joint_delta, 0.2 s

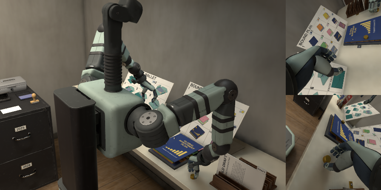R joints 115 11 -10 119 -42 8 -87, 382 -157 26, -1 0 -100, 36 93 0, 36, tips 13 15 104, 18 64 106, 3 63 105, -11 64 102. L joints 150 24 -19 112 -24 -20 -54, 465 292 204, -11 -4 -99, -80 60 6, 36, tips 13 -15 104, 18 -64 105, 3 -63 105, -11 -64 102. Torso joints 737. Base. Camera -439 -806 843, 57 72 -39, 79 -61 3

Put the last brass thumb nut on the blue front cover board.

R464503509477499511495501t500500500i500500500m500500500r500499500 L500500500500500500500501t500500500i500501500m500500500r500500500 B500500500
